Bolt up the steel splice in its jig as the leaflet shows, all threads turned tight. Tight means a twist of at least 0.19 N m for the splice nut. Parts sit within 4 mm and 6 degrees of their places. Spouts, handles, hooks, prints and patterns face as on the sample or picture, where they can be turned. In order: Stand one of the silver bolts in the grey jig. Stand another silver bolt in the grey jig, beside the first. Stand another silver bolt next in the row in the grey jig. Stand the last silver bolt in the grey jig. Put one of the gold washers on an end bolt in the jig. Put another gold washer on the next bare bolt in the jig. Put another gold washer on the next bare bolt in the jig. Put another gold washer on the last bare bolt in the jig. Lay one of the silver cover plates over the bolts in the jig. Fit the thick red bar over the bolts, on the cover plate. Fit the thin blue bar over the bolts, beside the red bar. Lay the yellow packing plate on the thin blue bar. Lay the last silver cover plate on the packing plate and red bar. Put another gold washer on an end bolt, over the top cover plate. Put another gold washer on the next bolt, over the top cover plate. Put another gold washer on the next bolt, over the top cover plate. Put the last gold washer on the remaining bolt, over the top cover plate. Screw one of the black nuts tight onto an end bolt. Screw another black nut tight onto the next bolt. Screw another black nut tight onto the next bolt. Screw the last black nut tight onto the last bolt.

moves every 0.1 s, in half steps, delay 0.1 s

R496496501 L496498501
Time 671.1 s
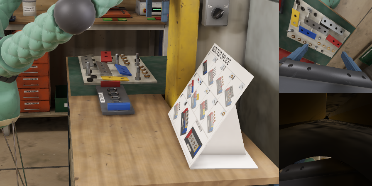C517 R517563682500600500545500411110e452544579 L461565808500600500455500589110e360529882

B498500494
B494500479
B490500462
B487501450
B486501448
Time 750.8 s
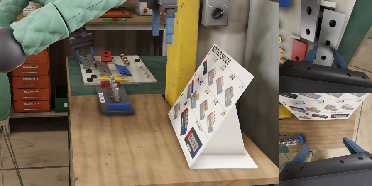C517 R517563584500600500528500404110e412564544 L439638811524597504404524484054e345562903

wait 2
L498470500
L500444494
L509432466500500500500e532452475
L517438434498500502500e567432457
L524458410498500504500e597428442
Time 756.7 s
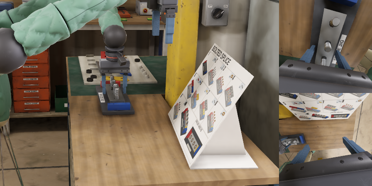C517 R517563584500600500528500404110e412564544 L479635676500600498401500484067e441540792

L494460526500486500500e488482512
L493466546498476500500e482476526
L491480562498466500500e481478538
L489490570500462500500
L489492570500460500500
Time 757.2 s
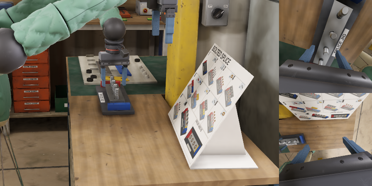C517 R517563585500600500528500404110e411563544 L478629685501600497405500468070e436534800

L491492566500462498500
L491492568500462498500
L489490566498462500500
L491492568498462500500
L491492568500462500500e471480533
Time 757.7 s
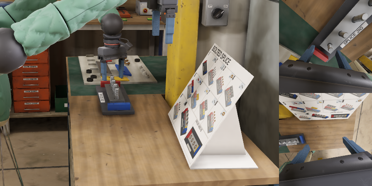C517 R517563584500600500528500404110e411564544 L476628702503600497423500436070e427527813

L491490568500462498500
L489490568500462498500
L489492570500462500500
L491492570500462500500
L491492568500462498500e468482527
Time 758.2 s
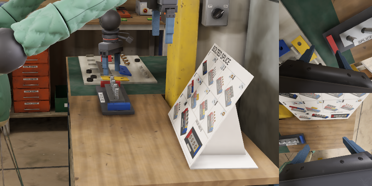C517 R517563584500600500528500404110e411564544 L474626720504600497450500414070e416520825

L489492568500462498500e466480525
L489490568500462498500e468482525
L491492568500462500500e470486525
L491492570500460500500
L491492568500462498500
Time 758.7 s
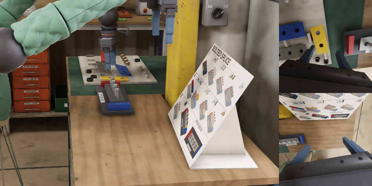C517 R517563584500600500528500404110e411564544 L472625738506600499483500402070e405513834

L489490568500462498500
L489492570502462500500
L489492568502462500500
L489492570500462498500e477510538
L489492568500462498500e481524552
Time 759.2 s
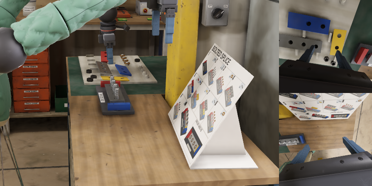C517 R517563585500600500528500404110e411564544 L470623756507600501518500402070e393509842

L491492572500462500500e487538562
L491492570502462500500e491548568
L491492568502462498500e487548564
L489492568502462498500e483546560
L487492568500462500500e483542554
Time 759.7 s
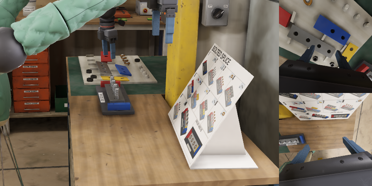C517 R517563585500600500528500404110e412564544 L468622775507600504551500414070e385518859

L489492568500462500500e483546556
L489492570502462498500e481546552
L489494568502462498500e477536540
L489494568502462500500e479540542
L489492568502462500500e479540540
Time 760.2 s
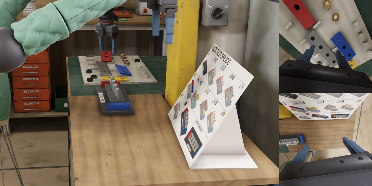C517 R517563585500600500528500404110e412564544 L466620792506600507577500437070e376529875

L489492570500462500500e477536538
L489492568500462500500e479542538
L489492570502462500500e477538534
L489492570502460500500e476528526
L489492568502462500500e479538530
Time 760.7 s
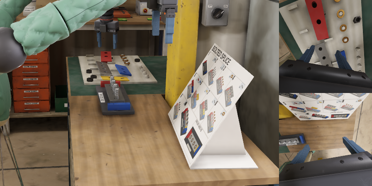C517 R517563585500600500528500404110e411564544 L463619811503600509595500467070e367539886

L489492568502462500500e481542530
L489496568502462500500
L491496562502466498500
L491504546502474500500
L492514526500484500500e502522510
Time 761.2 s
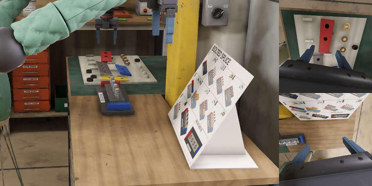C517 R517563585500600500528500404110e412564544 L461618828500599511600500501070e358547894

L496512512e510522508
L498504506
hold
hold
L496524504
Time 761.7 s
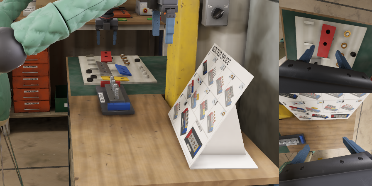C517 R517563585500600500528500404110e412564544 L461620832499599511600500509070e357550896

L496550508498500500500
L498568512
L498568512496500500500e516542512
L496554508e516546514
L496532504e514538510
